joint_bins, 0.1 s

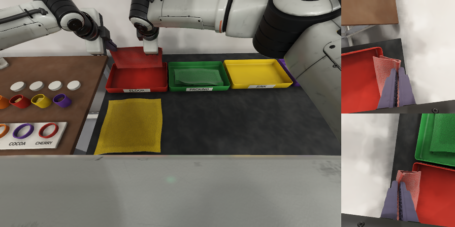R joints 99 -6 -105 60 64 -65 -15, 678 71 144, 67 1 -74, -74 -1 -67, 5. L joints 92 48 -92 93 57 -61 -35, 672 262 147, 67 1 -74, 74 2 67, 5. Torso joints 364. Base. Head 0 60. Camera 137 0 466, 50 0 -87, 0 -100 0

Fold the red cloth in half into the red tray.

127 129 126 131 125 129 132 0 126 129 127 130 124 130 131 0 128 128 128 128 128 128
